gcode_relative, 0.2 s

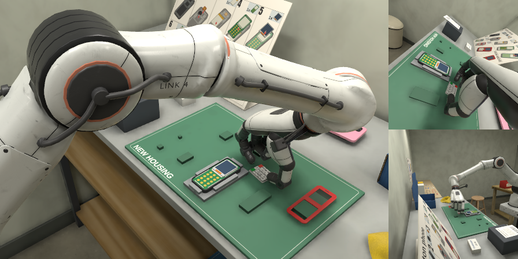R 680 -113 13, 2 2 -100, 30 95 2, 28, tips 23 32 155, 24 101 156, 9 61 106, -14 57 94, -31 55 85. Camera 104 -418 602, 61 53 -60, 65 -76 -1

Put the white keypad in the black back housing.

G91 G1 X0.2 Y0.0 Z-5.2
